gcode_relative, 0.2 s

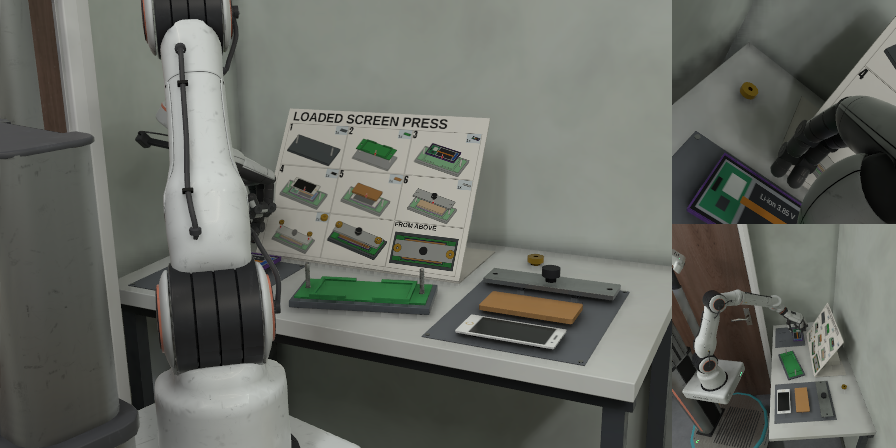R 507 495 55, 2 0 -100, 97 25 2, 59, tips 21 27 177, 34 107 178, 9 107 178, -14 57 94, -30 56 84. Base. Camera -498 -710 519, 70 66 -27, 68 -73 -3

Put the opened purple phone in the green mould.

G91 G1 X0.4 Y-0.2 Z-7.2 A0.0 B0.0 C0.0 S58.5
